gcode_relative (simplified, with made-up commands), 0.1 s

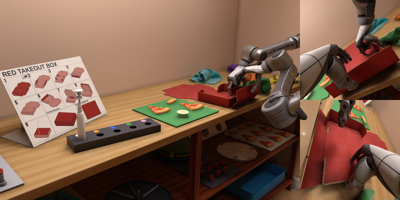R 704 -184 906, -12 -15 -98, 64 74 -19, 46, tips 12 8 133, 16 93 134, 6 47 80, -11 44 72. L 624 -59 976, 30 -5 -95, -94 15 -31, 71, tips 12 -8 134, 25 -94 136, 7 -94 135, -12 -95 131. Base. Camera 175 1434 1360, 55 -78 -30, -82 -58 0

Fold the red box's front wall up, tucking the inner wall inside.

T1 G91 G1 X0.0 Y0.0 Z0.0 A0.0 B0.0 C0.0 S41.8
T2 G91 G1 X-21.0 Y3.6 Z0.0 A-0.5 B-3.3 C-1.5 S77.4
